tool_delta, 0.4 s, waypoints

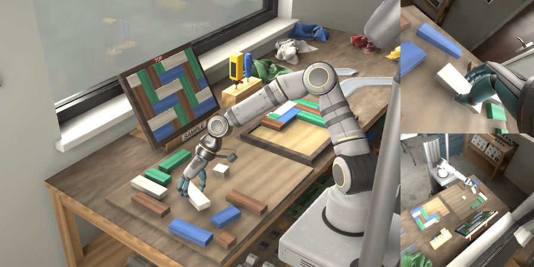R -51 912 1160, -1 100 0, -85 0 -53, 36, tips 12 15 104, 18 64 105, 3 64 105. Base. Camera 959, -2 52 85, 100 3 0

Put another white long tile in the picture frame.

R478423455496499520485t501512498i500493499m500495499 B500500500
